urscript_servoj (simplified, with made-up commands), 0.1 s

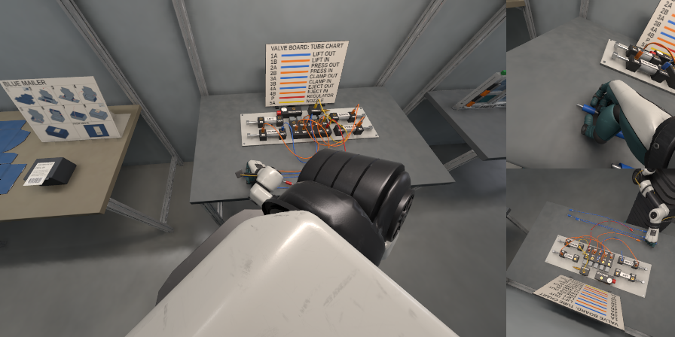R joints -30 8 117 -11 -49 60, 310 -284 -3, 23 25 -94, 74 -67 0, 10, tips 18 29 107, 18 64 107, 6 44 74, -10 40 66, -21 39 60. Torso joints 429. Base. Head -45 60. Camera 38 -51 695, 35 -35 -87, -71 -71 0
servoj([-0.5154, 0.1460, 2.0393, -0.1986, -0.8586, 1.0418])
rq_move(230)
set_thumb([0.018, 0.029, 0.107])
set_index([0.018, 0.064, 0.107])
set_middle([0.006, 0.044, 0.074])
set_ring([-0.010, 0.040, 0.066])
set_little([-0.021, 0.039, 0.060])
set_torso([0.429])
set_base([0.000, 0.000, 0.0000])
set_head([-0.7837, 1.0468])

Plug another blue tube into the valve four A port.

servoj([-0.5148, 0.1439, 2.0319, -0.2017, -0.8512, 1.0427])
set_index([0.019, 0.063, 0.107])
set_middle([0.007, 0.044, 0.074])
set_little([-0.021, 0.039, 0.059])
set_base([0.000, 0.000, 0.0002])
